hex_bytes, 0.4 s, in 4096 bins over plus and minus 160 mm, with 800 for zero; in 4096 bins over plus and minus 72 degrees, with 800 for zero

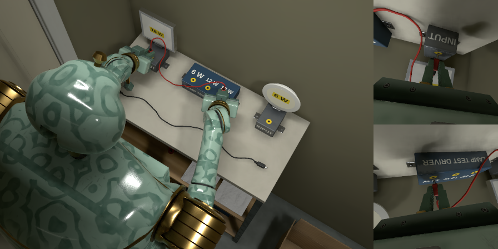R 121 1221 687, 16 59 79, -98 -1 21, 12. L -133 1222 849, 41 60 69, -86 0 51, 12. Base. Camera 2166, 0 91 42, 100 0 0

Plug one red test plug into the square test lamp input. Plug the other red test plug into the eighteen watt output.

8817F685A8028047FDFFF87A8038578007F27FEFF5800800800
